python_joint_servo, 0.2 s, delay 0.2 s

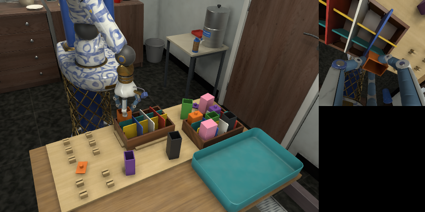R joints 30 34 42 127 -44 34 137, 418 34 125, 1 -2 -100, -2 -100 2, 33, tips 0 -23 145, 22 12 146, -22 12 146. Torso joints 585. Base. Camera 1154 -259 758, -67 42 -61, 49 87 6
arm.servo_j([0.525, 0.590, 0.737, 2.220, -0.768, 0.600, 2.384])
arm.gripper.move(0.033)
arm.move_thumb(0.000, -0.023, 0.145)
arm.move_index(0.022, 0.012, 0.146)
arm.move_middle(-0.022, 0.012, 0.146)
torso.move(0.585)
base.move(0.000, 0.000, 0.000)

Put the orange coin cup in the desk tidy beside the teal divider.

arm.servo_j([0.499, 0.609, 0.703, 2.223, -0.798, 0.575, 2.407])
arm.gripper.move(0.018)
arm.move_thumb(0.000, -0.010, 0.139)
arm.move_index(-0.004, 0.002, 0.133)
arm.move_middle(0.004, 0.003, 0.133)
